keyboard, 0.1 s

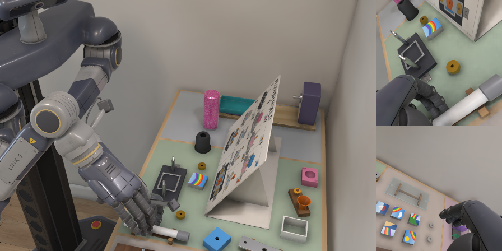R -121 654 544, 0 100 0, 89 0 -46, 96, tips 15 -12 123, 21 106 124, 4 106 125, -13 107 122, -28 104 102. L -97 973 750, -5 98 -17, -28 -18 -94, 18, tips 15 -28 124, 24 -61 125, 6 -61 125, -10 -40 66, -21 -39 59. Base. Camera 1001, 0 63 78, 100 0 0

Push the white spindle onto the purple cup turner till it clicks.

L> x17 thumb 0 -6 -3 index 0 2 -2 middle 0 3 -2
